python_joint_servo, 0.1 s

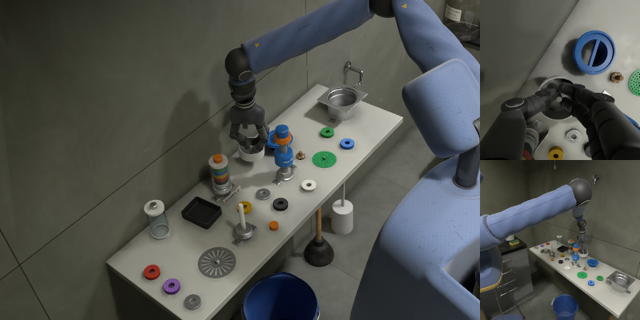R joints 112 13 -122 89 -68 16 -63, 853 -26 83, 9 -9 -99, -68 -73 1, 1, tips 0 -15 177, 15 6 175, -15 10 178. Torso joints 622. Camera -413 713 1350, 65 -35 -67, -55 -83 -10
arm.servo_j([1.954, 0.224, -2.124, 1.548, -1.180, 0.271, -1.108])
arm.gripper.move(0.001)
arm.move_thumb(0.000, -0.015, 0.177)
arm.move_index(0.015, 0.006, 0.175)
arm.move_middle(-0.015, 0.010, 0.178)
torso.move(0.622)

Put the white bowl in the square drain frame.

arm.servo_j([1.999, 0.368, -2.127, 1.680, -1.093, 0.146, -1.192])
arm.gripper.move(0.000)
arm.move_thumb(0.000, -0.005, 0.173)
arm.move_index(0.015, 0.007, 0.176)
arm.move_middle(-0.015, -0.008, 0.169)
